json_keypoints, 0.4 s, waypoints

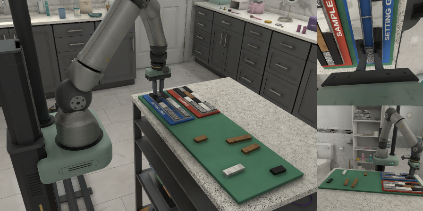R 452 232 45, 1 0 -100, -100 -3 -1, 22. Base. Camera -64 -863 643, 38 79 -49, 91 -42 2
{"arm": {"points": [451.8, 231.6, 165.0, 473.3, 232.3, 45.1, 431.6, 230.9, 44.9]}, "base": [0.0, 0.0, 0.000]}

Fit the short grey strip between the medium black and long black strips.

{"arm": {"points": [452.8, 231.7, 165.3, 481.3, 232.7, 45.2, 423.5, 230.7, 45.4]}, "base": [0.0, 0.1, 0.000]}
